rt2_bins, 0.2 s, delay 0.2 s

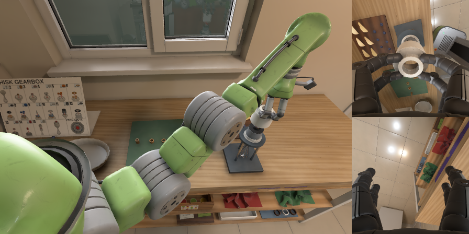R 473 -426 185, 0 0 -100, 64 77 0, 126, tips 18 -74 147, 18 74 147, -18 74 147, -18 -74 147. L 614 -38 305, 0 0 -100, -96 -27 0, 28, tips 19 23 130, 18 -21 130, -18 -20 131, -18 22 131. Base. Head 28 46. Camera 106 36 707, 61 33 -72, 47 -88 0

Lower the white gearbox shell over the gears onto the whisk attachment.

0 128 128 128 128 128 128 0 128 128 128 128 128 128 128 128 128 128 128 128 128 128 117 128 128 128 229 128 128 128 128 128 128 128 128 128 128 128 128 128 128 128 128 128
